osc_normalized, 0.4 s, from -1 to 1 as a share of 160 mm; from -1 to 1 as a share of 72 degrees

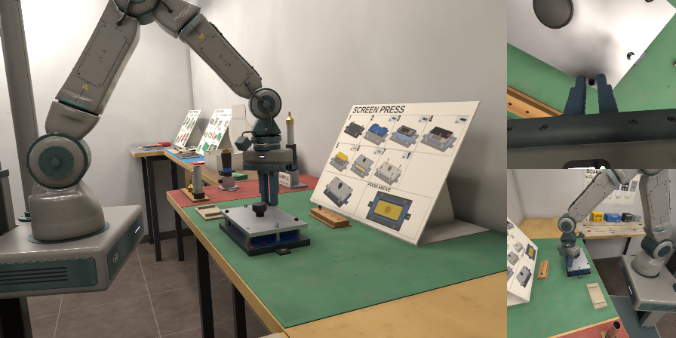R 505 53 59, 0 0 -100, -81 59 0, 14. Base. Camera 430 -882 283, 4 99 -16, 100 -5 -6

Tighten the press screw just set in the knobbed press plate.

[0.006, 0.000, 0.000, -0.001, 0.000, 0.699, 0.75, 0.000, 0.000, 0.000]
